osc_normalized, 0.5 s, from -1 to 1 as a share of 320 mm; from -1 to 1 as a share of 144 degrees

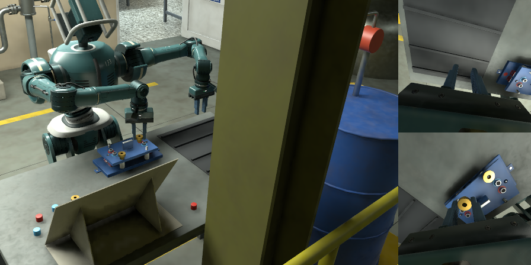R 356 62 139, 1 -1 -100, -49 -87 0, 29. L 358 382 168, -1 0 -100, -1 -100 0, 30. Base. Camera 1640 -743 1041, -65 57 -50, 63 77 6

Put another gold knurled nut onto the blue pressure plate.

[-0.016, 0.107, -0.045, 0.000, 0.002, 0.084, 0.57, 0.000, 0.000, 0.000, 0.000, 0.000, 0.000, 0.45, 0.000, 0.000, 0.000]
